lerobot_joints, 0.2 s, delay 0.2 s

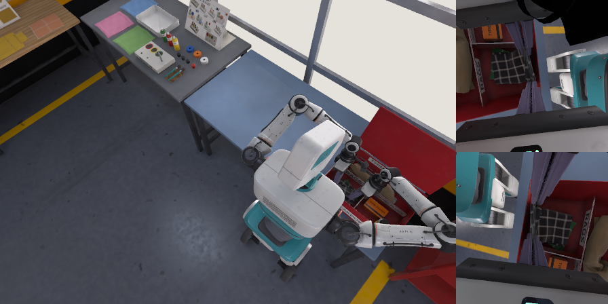R joints 117 55 -125 123 -63 68 -32, 313 -185 140, -25 22 -94, 97 -3 -26, 3. L joints 109 2 -109 92 129 -67 -13, 320 -85 160, -29 -13 -95, -96 3 29, 3. Torso joints 395. Base. Camera -379 -138 1489, 30 39 -87, 69 -72 -8
{"right_j1.pos": 117.1, "right_j2.pos": 54.7, "right_j3.pos": -125.0, "right_j4.pos": 122.8, "right_j5.pos": -63.1, "right_j6.pos": 68.0, "right_j7.pos": -31.6, "right_grip.pos": 2, "left_j1.pos": 109.1, "left_j2.pos": 1.9, "left_j3.pos": -109.5, "left_j4.pos": 92.3, "left_j5.pos": 128.7, "left_j6.pos": -66.6, "left_j7.pos": -13.4, "left_grip.pos": 2, "t1.pos": 395.0, "forward.pos": 0.0, "left.pos": 0.0, "turn_left.pos": 0.0}

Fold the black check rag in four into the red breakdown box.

{"right_j1.pos": 112.0, "right_j2.pos": 51.1, "right_j3.pos": -124.5, "right_j4.pos": 113.4, "right_j5.pos": -58.7, "right_j6.pos": 70.7, "right_j7.pos": -37.9, "right_grip.pos": 0, "left_j1.pos": 103.4, "left_j2.pos": 0.2, "left_j3.pos": -109.6, "left_j4.pos": 82.0, "left_j5.pos": 130.0, "left_j6.pos": -71.5, "left_j7.pos": -20.2, "left_grip.pos": 4, "t1.pos": 394.9, "forward.pos": -0.1, "left.pos": 0.0, "turn_left.pos": 0.0}
